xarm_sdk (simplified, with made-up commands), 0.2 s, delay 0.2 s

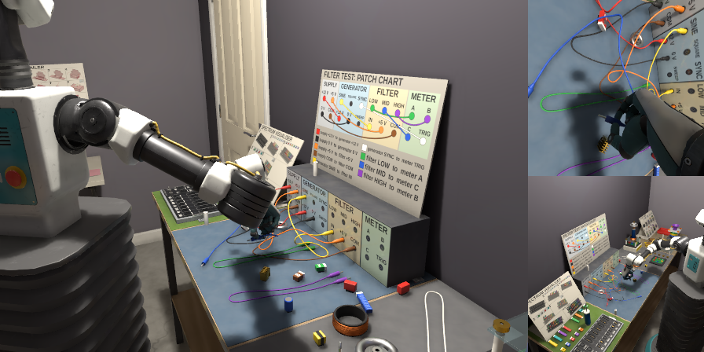R 286 -440 84, -50 -1 -86, 83 -28 -48, 1, tips 18 35 106, 19 56 108, 7 46 62, -10 43 56, -22 42 51. Base. Camera -745 -665 637, 93 18 -32, 18 -98 -3
arm.set_servo_cartesian([286.3, -439.9, 83.7, -151.0, 8.6, 75.8])
arm.set_gripper_position(7)
arm.move_thumb(17.7, 34.7, 105.8)
arm.move_index(18.6, 55.6, 107.7)
arm.move_middle(6.5, 45.5, 62.5)
arm.move_ring(-10.2, 43.0, 55.9)
arm.move_little(-21.7, 41.7, 50.7)
base.move(0.0, 0.0, 0.0)

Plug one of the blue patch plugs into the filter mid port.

arm.set_servo_cartesian([288.1, -461.7, 90.9, -163.9, 15.2, 50.5])
arm.set_gripper_position(1)
arm.move_thumb(19.8, 46.7, 99.8)
arm.move_index(21.0, 44.7, 100.9)
arm.move_middle(6.5, 45.4, 62.8)
arm.move_ring(-10.8, 42.6, 55.5)
arm.move_little(-21.2, 41.7, 50.7)
